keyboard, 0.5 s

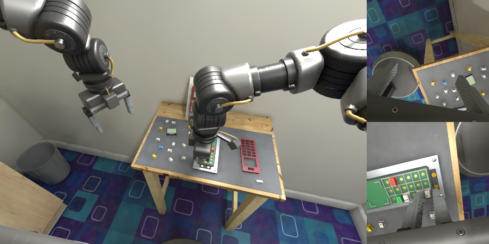R 63 498 296, 0 100 0, -22 0 -98, 18. L -217 383 367, 0 100 0, 69 0 73, 100. Base. Camera 541, 0 73 68, 100 0 0

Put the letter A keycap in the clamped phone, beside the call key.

R> d80 r55 s9 q22 L> d83 f4 w32 e45 x82
